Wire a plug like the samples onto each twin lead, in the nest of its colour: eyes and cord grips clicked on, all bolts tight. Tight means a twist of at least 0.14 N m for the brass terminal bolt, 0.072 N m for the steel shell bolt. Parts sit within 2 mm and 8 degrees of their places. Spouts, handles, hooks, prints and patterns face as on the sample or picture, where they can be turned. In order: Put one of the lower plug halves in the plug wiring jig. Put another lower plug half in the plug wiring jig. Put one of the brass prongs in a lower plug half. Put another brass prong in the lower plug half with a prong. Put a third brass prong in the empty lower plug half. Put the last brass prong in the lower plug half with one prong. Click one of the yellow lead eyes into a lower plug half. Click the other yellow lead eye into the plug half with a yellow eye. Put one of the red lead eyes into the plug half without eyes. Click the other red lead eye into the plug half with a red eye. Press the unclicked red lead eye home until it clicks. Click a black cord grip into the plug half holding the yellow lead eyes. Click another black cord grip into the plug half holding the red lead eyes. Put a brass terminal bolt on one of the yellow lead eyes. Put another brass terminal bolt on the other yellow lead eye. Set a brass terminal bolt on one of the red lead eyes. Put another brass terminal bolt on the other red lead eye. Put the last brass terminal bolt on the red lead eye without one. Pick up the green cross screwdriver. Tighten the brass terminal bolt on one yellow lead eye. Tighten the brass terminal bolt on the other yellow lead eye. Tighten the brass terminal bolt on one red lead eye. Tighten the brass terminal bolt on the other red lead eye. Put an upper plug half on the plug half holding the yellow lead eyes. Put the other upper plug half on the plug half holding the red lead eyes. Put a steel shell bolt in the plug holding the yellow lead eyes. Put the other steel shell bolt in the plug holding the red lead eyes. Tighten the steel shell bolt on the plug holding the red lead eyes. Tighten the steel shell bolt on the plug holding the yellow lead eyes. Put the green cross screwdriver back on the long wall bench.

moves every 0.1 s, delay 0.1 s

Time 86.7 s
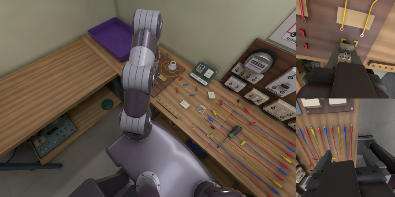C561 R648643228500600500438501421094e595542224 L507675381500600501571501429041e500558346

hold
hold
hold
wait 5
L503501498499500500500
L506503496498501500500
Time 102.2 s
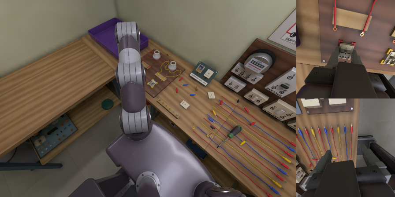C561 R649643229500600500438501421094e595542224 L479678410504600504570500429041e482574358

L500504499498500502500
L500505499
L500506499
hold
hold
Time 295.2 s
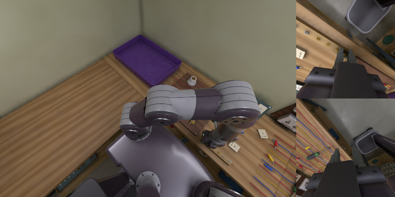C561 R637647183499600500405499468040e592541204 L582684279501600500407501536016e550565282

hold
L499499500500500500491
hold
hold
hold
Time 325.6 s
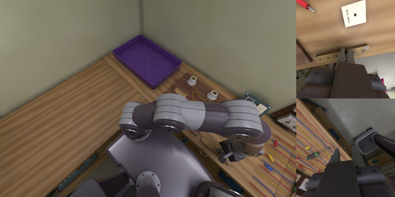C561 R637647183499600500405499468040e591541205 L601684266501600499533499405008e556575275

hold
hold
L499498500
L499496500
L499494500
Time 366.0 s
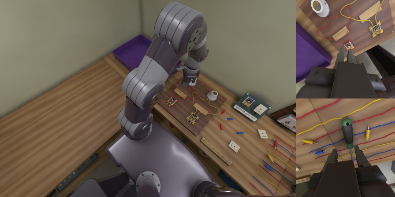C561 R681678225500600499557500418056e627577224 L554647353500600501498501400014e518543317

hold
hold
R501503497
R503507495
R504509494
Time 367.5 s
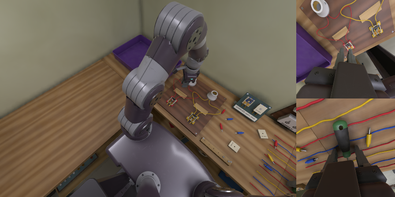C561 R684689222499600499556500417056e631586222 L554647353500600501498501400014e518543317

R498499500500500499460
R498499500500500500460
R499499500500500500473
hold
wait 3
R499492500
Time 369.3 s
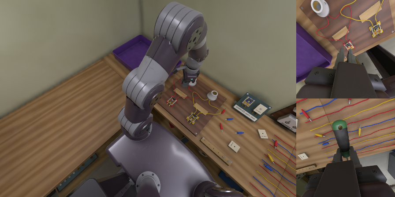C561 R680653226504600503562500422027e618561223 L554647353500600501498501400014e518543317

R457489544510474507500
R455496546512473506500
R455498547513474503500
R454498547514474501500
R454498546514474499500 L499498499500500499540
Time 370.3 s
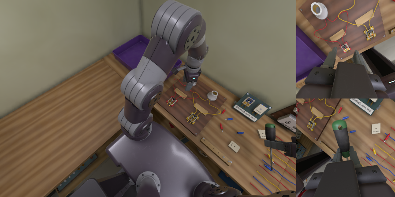C561 R635645274482590539598515510027e597545235 L557643349509599495506495400054e515541315

R456497546517477493500 L520471474485484483500e485491489
R457497544517478492500 L520472474484484484500e487493490
R458497542517480491500 L520471474482485485500e490494492
R462498538516483492500 L521472474481486486500
R468497532514485493500 L521475475482487487500
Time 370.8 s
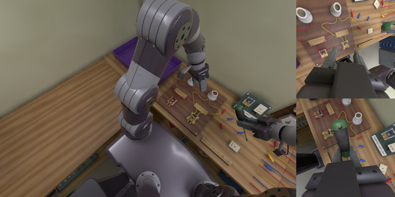C561 R611644299475579556586492550027e590544243 L568628335540588475528462412054e508536309

R474497525511488493500e494503512 L522484475484490490500
R480498520509491494500e495502510 L522493477486492492500
R487499514506494497500e498502507 L519502481491495495500
R491499508504496498500 L515507486495498497500
L509506491
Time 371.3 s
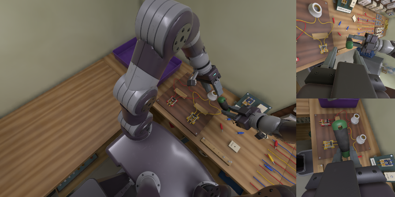C561 R599644312470571564573473563027e587546248 L580622323559572463534437431054e509536308

L504505494499499499500
hold
L500500498
hold
hold
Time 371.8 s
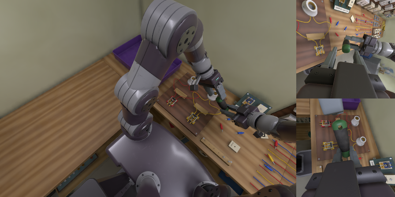C561 R598644313470570565571471564027e586546249 L583624321561570462534434432054e511537308

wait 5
L500499499
hold
hold
hold
hold
L503503497
L508508494499501499500
L511512492
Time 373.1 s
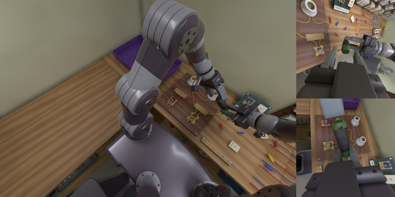C561 R598644313470570565571471564027e586546249 L585625320561570462533434432054e512538309

L513514492
L514515491
L513515490
L512515490
R499499499 L511514491
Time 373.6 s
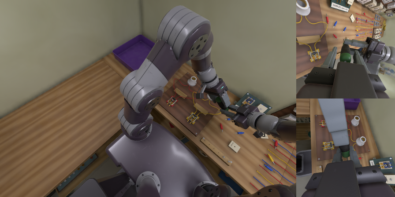C561 R598644313470570565571471564027e586546249 L592634315561569461533434433054e520542311

L508510494
L505505496
R499499499 L502502498
hold
hold
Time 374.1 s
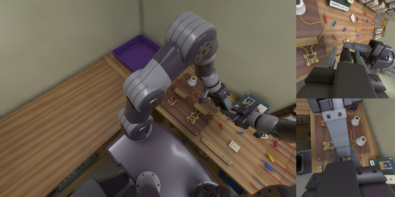C561 R598644313470570565571471564027e586546249 L596638313561569461532433433054e524545312

L499499499500500500460
L499499499500500500460
L499499499500500500460
L499499500500500500490
L499499500501501500490
L499499500501501500490
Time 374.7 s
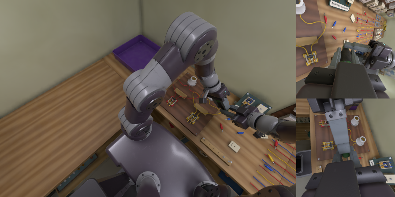C561 R598644313471570565572471563027e586546248 L596638313561569461533433433030e524545312

hold
hold
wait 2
R499499499499499500525
hold
hold
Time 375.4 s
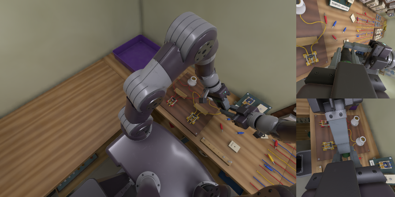C561 R598644313471570565572471563041e586546248 L596638313561569461533433433030e524545312

L499499499
R500497497
R502492493
R504487488
R506484484
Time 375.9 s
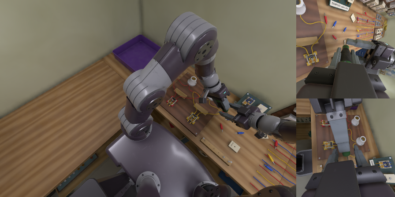C561 R598642312470570565571471564052e586545247 L596638313560569461533434433030e524545312

R505485485
R504489490
R502494495
hold
hold
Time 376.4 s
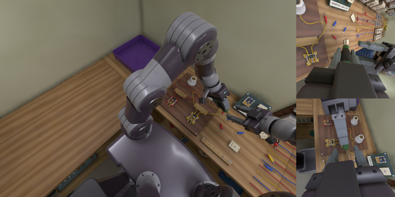C561 R601636306470570565571471564052e584541242 L596638313560569461533434433030e524545312

hold
R502500495497503501500
R507502490492506503500
R515506483485512504500
R521509476479517505500
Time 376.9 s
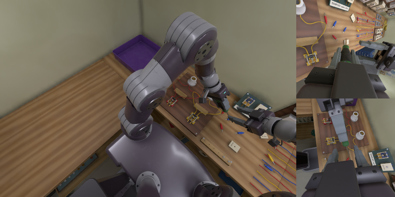C561 R604637303472575560576479561052e584541241 L596638313560569461533434433030e524545312

R525510471476521505500
R528511468474525503500
R529511467473527501500 L498496499499498501500
R528510468474528499500 L497494499497495504500
R526508470477526497500 L496496498494489510500
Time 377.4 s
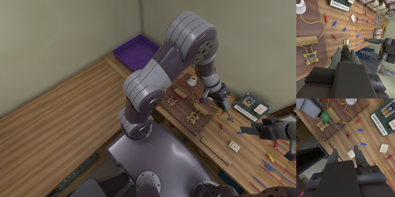C561 R619643286487595529597506525052e585539241 L596637313560570462535433434030e524545311

R523507473481523496500 L494498496492483516500
R519506478485519496500 L493499495491478519500
R515503483488515496500 L492500495490475520500
R509502488492510497500 L492501496490472521500
R504501493495506497500 L492500496491471520500
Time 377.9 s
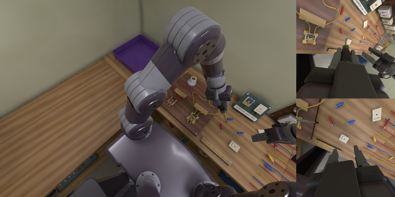C561 R629646274498600503599502487052e588541244 L593637311548582470576444467030e522541307

R502500496 L491500495493470519500
L491500495494470519500
L491501495495469518500
L492501496496468517500
L491500496497468516500
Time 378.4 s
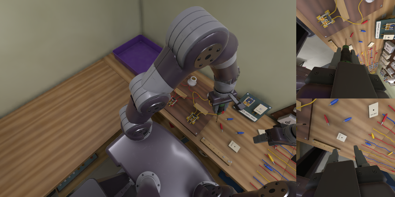C561 R631647273500600500599500483052e589541244 L588638309530594482594474523030e523538301

L491500495499468515500
L491500495501467514500
L491499496502468513500
L492499496502470511500
L493500497503474509500
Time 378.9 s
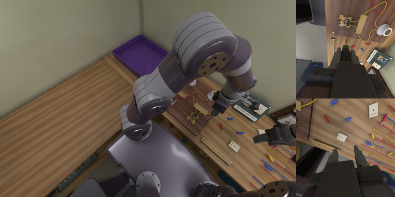C561 R631647273500600500599500483052e589541244 L584638307510599495568497574030e525538297

L494500498503479507500
L495500498502484505500
L497501498501491503500
R498499500 L498503499501496501500
hold
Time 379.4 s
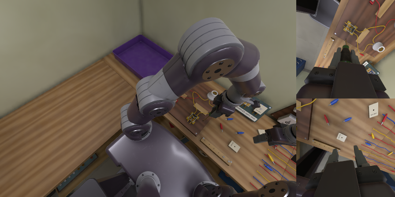C561 R631647273500600500599500483052e589541244 L582639305501600501543499590030e528540295

hold
hold
hold
L492500503
L485501507
L480501511
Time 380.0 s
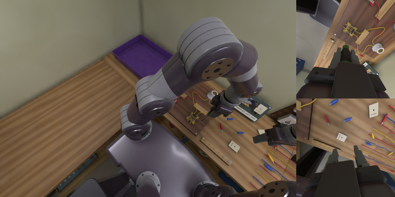C561 R630647273500600500599500484052e588541244 L580640307501600501542499591030e527540296

L478503512500499500500
L484505508
L492506503
L497504501
hold
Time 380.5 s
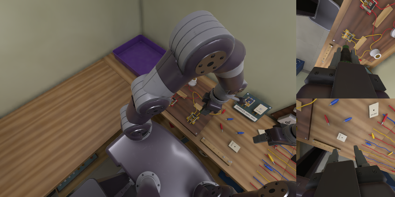C561 R630647273500600500599500483052e589541244 L573643311501600501542499591030e524538297

hold
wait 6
L498502499
L497505498
L498505498
L499503499
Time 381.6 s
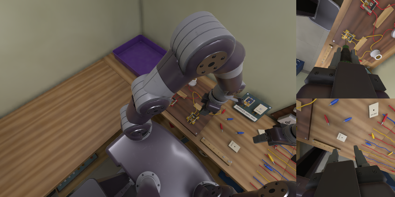C561 R630647273500600500599500483052e589541244 L572645310501600501542499591030e525538298

L499502500
L499502500
L499503500
L499503499
hold
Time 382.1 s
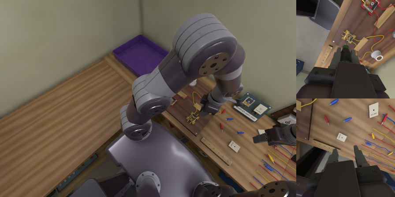C561 R630647273500600500599500483052e589541244 L572647310501600501542499591030e526539298

hold
L499499500
hold
hold
L498500500
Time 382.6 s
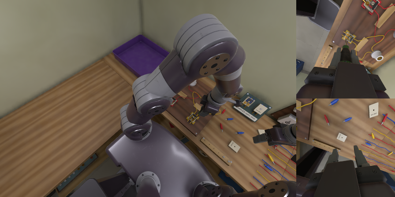C561 R630647273500600500599500483052e589541244 L572647310501600501542499591030e526539298

L498501500
hold
hold
L498501499500525500500
L497501499500549500500
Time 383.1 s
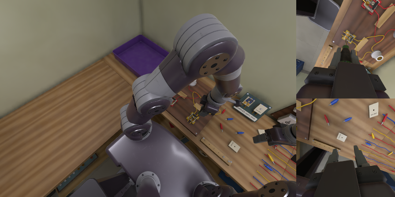C561 R630647273500600500599500483052e589541244 L572647310501600501546499589030e526539298

L496501498500557501500
L496501498500557501500
L496501499500558501500
L496501500500558501500
L496501500500557501500
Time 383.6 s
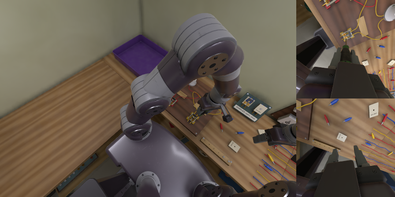C561 R630647273500600500599500483052e589541244 L571647310501600501600499501030e525539298

L496501501500557501500
L497501501500558501500
L497501502500558501500
L497501502500558500500
L498500502500558500500
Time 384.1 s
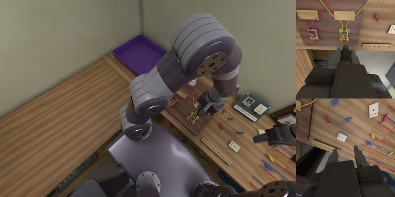C561 R630647273500600500599500483052e589541244 L570648311501600500547500412030e525539298

L499499501501557500500
L499500501501557500500
L500499502500557500500
L500499502500556500500
L500500501501556500500
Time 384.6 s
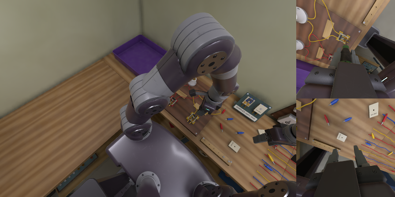C561 R630647273500600500599500483052e589541244 L570648312501600500444500417030e525539299

L501500501501557500500
L501500501501557500500
L501499501501557500500
L501499500501557500500
L501500499501557500500
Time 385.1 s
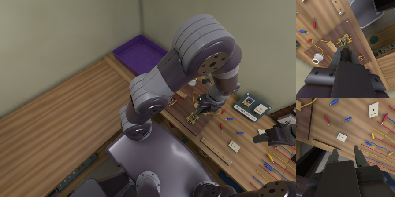C561 R630647273500600500599500483052e589541244 L572648312501600500401501512030e526540299

L500500498500557500500
L500500499500553500500
L500500499500533500500
L499500500501511499500
hold
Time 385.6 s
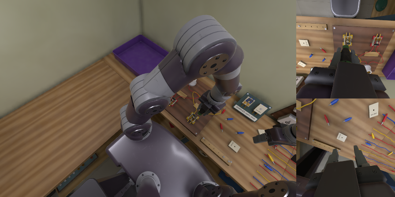C561 R630647273500600500599500483052e589541244 L572648311500600500442500582030e527540299

hold
L499497500500495500500
L499494500500487500500
L498494500500469500500
L498497501500452500500
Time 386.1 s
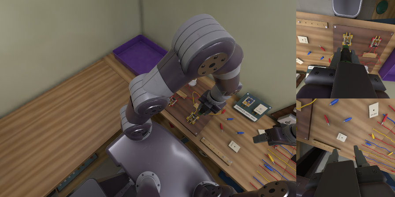C561 R630647273500600500599500483052e589541244 L572647311501600500431500572030e525540298

L497499501500445500500
L497499500500444500500
L497499500500444500500
L497499500500444500500
L497499499500443500500
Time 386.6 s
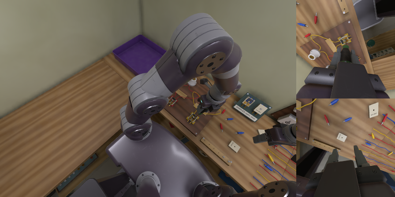C561 R630647273500600500599500483052e589541244 L571646312501600500403501476030e525539298

L497499498500442500500
L498499498500443500500
L498499498500443500500
L498499498500443500500
L498499498500443500500
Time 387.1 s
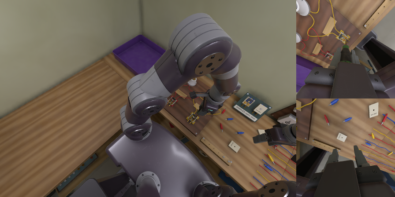C561 R630647273500600500599500483052e589541244 L570646311501600501477501403030e524539298

L499499498499443499500
L500499498499442499500
L500499498500442500500
L500499498500443500500
L500499498500443500500
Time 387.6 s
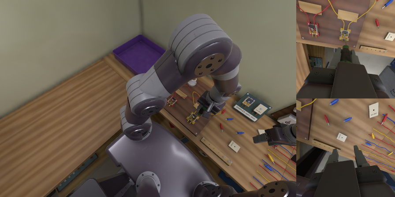C561 R630647273500600500599500483052e589541244 L571646310501600500576500435030e524539298

L501499499500443500500
L501500499500443499500
L500500500500443499500
L500499500499443500500
L501499500499447500500
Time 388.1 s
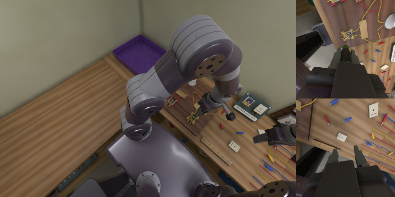C561 R630647273500600500599500483052e589541244 L571646310501600500592499538030e524540297

L500502500500468500500
L499505500501493500500
L498504500501523499500
L498500499500546499500
L497500499500556500500
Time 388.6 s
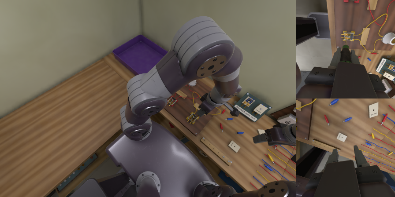C561 R630647273500600500599500483052e589541244 L572648310501600501586499551030e525540298

L497500500500559500500
L497500500500559500500
L497500500500557500500
L497500500500558500500
L497499501500558500500
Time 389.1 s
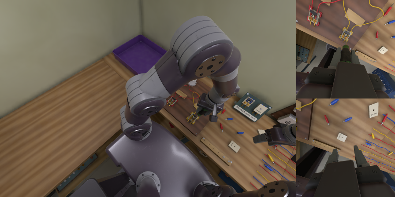C561 R630647273500600500599500483052e589541244 L571648310501600501584499446030e525540298

L498499501500558501500
L499500501500558501500
L499500501500558500500
L499500502500558500500
L499500502501559500500
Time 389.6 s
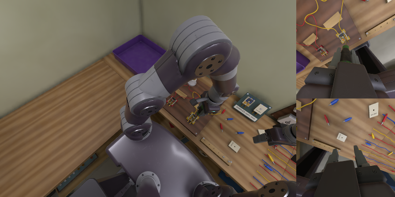C561 R630647273500600500599500483052e589541244 L570648311501600500488500401030e524540298

L500500501501558500500
Re500501500 L500500501501559500500e505499501
L500500501501559500500
L501500501501558500500
L501500500501557500500
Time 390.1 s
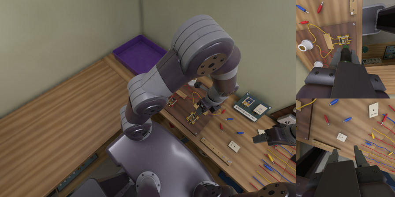C561 R630647273500600500599500483052e588542244 L571649312501600500405501467030e525540299

L501500500501558500500
L501500500501559500500
L500500499500558500500
L500500499500554500500
L500500499501534499500
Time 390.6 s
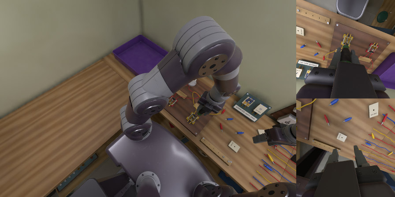C561 R630647273500600500599500483052e589542244 L572649312501600500428500569030e526541299

hold
L499500500500502500500
L499500500500500500500
hold
hold
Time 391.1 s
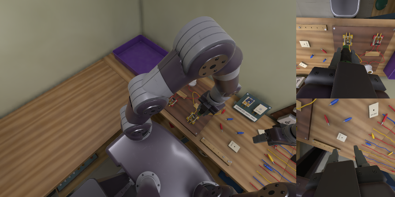C561 R630647273500600500599500483052e589542244 L572649311501600500443500582030e526541299

L499497500500495499500
L498494500500488500500
L498494501500470500500
L498497501500452500500
L498499501500444500500
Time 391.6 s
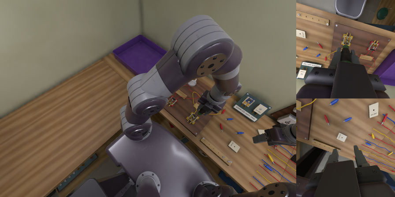C561 R630647273500600500599500483052e589542244 L572647312501600500419501559030e525540298

L498499500500443500500
L497499500500442500500
L497499500500443500500
L497499499500444500500
L497499498500443500500
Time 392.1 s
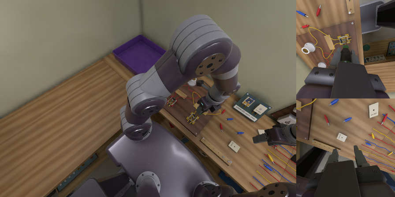C561 R630647273500600500599500483052e589542244 L571647312501600500410501455030e525540298

L498499498500443500500
L498499498500442500500
L498499498499443500500
L498499498499443500500
L499499498500442500500
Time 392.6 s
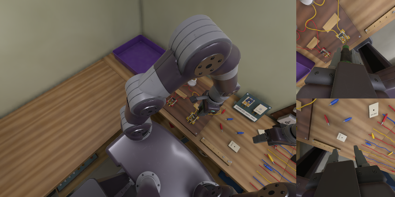C561 R630647273500600500599500483052e588542244 L570647311501600500499500400030e524540298

L500499498500443500500
L500499498500443499500
L500499499500443499500
L500499499500443500500
L501499499500442500500
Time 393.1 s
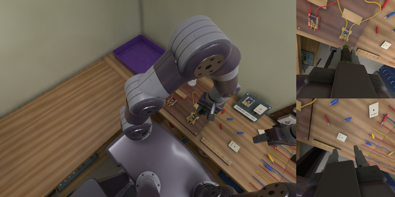C561 R630647273500600500599500483052e589542244 L571647310501600500588499453030e524540298

L501499499500443500500
L501499500500443499500
L500499500500443499500
L500500500500447499500
L500503500500467500500
